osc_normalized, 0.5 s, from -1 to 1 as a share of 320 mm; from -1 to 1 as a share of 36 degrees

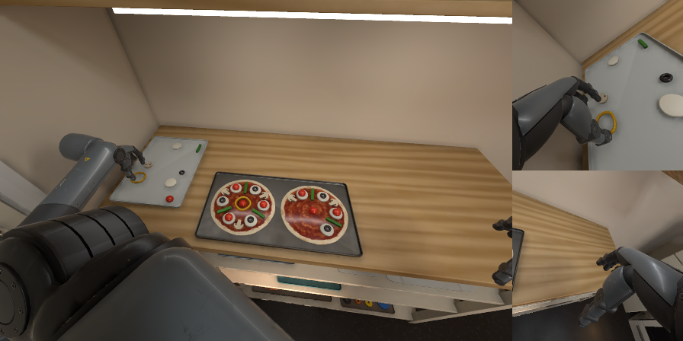R 488 -224 1094, 0 0 -100, 99 -12 0, 96, tips 17 -13 122, 29 106 123, 6 107 125, -18 107 121. L 227 703 914, 0 -1 -100, -73 -69 0, 41, tips 17 -7 124, 27 -85 125, 6 -44 74, -13 -40 66. Base. Head 38 48. Camera 112 49 1451, 53 41 -74, 62 -79 0

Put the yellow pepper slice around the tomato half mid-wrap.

[0.000, 0.000, 0.000, 0.000, 0.000, 0.000, -1.00, 0.000, 0.000, 0.000, 0.000, 0.000, 0.000, 0.000, 0.000, 0.000, 0.000, 0.000, 0.000, -0.028, 0.020, -0.023, -0.003, -0.004, 0.035, 0.16, 0.000, 0.000, 0.000, 0.000, 0.000, 0.000, 0.000, 0.000, 0.000, 0.000, 0.000, 0.000, 0.000, 0.000, 0.000, 0.000, 0.000]
